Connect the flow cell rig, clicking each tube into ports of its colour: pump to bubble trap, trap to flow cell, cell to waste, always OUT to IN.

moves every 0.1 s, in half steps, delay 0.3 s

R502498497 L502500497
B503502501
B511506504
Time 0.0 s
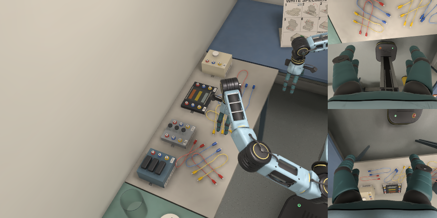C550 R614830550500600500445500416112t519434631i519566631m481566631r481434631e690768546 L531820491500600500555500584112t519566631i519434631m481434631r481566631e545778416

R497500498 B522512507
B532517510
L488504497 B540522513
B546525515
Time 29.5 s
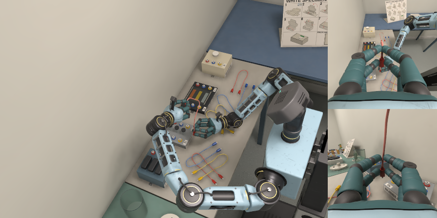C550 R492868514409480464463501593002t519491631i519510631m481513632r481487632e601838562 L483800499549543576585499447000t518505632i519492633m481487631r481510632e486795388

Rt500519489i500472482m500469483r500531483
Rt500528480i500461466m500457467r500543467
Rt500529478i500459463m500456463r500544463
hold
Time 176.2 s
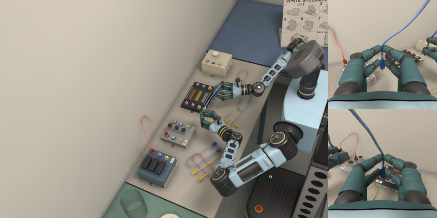C550 R522864573400500505505500600000t519495632i519511631m481512631r481490630e635838613 L503864534437500578578500563000t518507632i519491632m481489630r481511630e519836423

Rr500542465 B501533500
B501544500
R497498493501500498500 B501553500
B501559500
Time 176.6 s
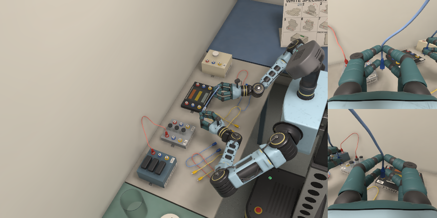C550 R521864571400499505505501600000t519495632i519511631m481512631r481491630e633838609 L501864532437501578578500563000t518507632i519491632m481489630r481511630e517836419

B501561501
B501561501
B501558500
B501552500
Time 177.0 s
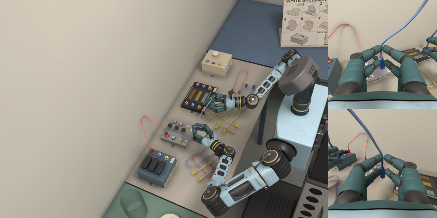C550 R510864550400500505505500600000t519495632i519511631m481512631r481490630e623838589 L490864511437500578578500563000t518507632i519491632m481489630r481511630e507836399

B501544500
B501534500
B501522500
B500509500
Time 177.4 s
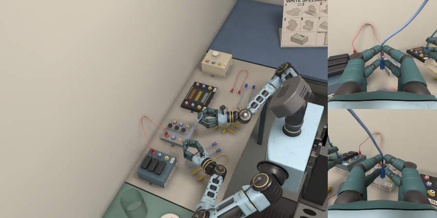C550 R499864529400500505505500600000t519495632i519511631m481512631r481490630e611838567 L479864490437500578578500563000t518507632i519491632m481489630r481511630e495836376

hold
hold
hold
hold
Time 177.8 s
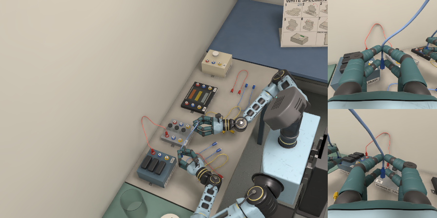C550 R492864517400500505505500600000t519495632i519511631m481512631r481490630e606838558 L473864478437500578578500563000t518507632i519491632m481489630r481511630e490836367

hold
hold
hold
hold
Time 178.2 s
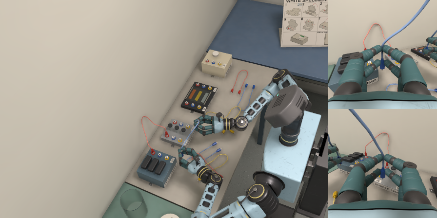C550 R493864518400500505505500600000t519495632i519511631m481512631r481490630e606838558 L474864479437500578578500563000t518507632i519491632m481489630r481511630e491836367

hold
hold
R490504505 L487492509499496494500
R476508511 L472486522499488487500
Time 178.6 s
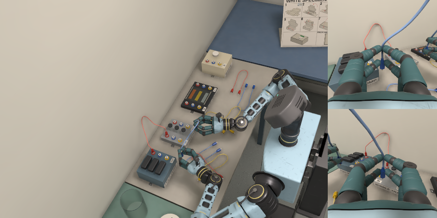C550 R493864518400500505505500600000t519495632i519511631m481512631r481490630e606838558 L473864479437500578578500563000t518507632i519491632m481489630r481511630e490836367

R459514519 L449480532500472481500
R451518525 L434482536501458477500
R448518529501498498500 L432488532504446479500
R453516529 L436494526510436485500
R459514526 L443500518515432495500
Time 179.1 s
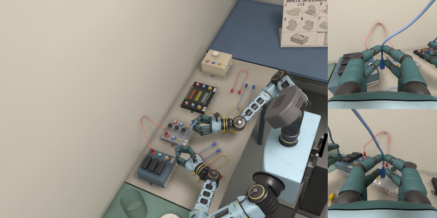C550 R491865519400500505505500600000t519495632i519511631m481512631r481490630e604839557 L470863481434503575575497566000t518507632i519491632m481489630r481511630e489836371

R465510525 L451504514515430507500
R469506526498500499500 L458508514509432515500
R472504525 L463508514503434521500
R476504527 L464508515497440519500
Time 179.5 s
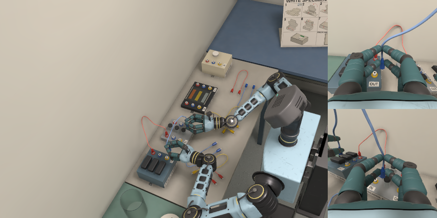C550 R481869525400501504504500600000t519495632i519511631m481512631r481490630e599841556 L457861486412509547546486588000t518507632i519491632m481489630r481511630e489841387

R477502525501500498500 L465510513490446515500
R480502520 L474512512481452511500
R485500516 L485516509475458510500
R488500511 L494516506478470505500
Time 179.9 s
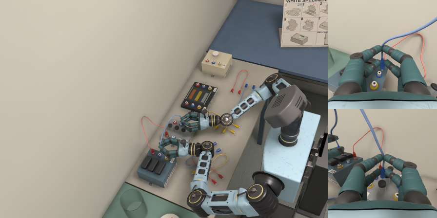C550 R476870529400501504504500600000t519495632i519511631m481512631r481490630e596842556 L449863489401498512512486598000t518507632i519491632m481489630r481511630e495846408

R492498509 L499514502
R495498504 L501508498494494501500
hold
hold
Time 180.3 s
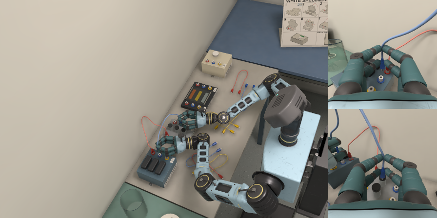C550 R472870533400502504504500600000t519495632i519511631m481512631r481490630e595842555 L445865490401492487487498599000t518507632i519491632m481489630r481511630e503846424

hold
hold
L502508497501500498500
L503516495
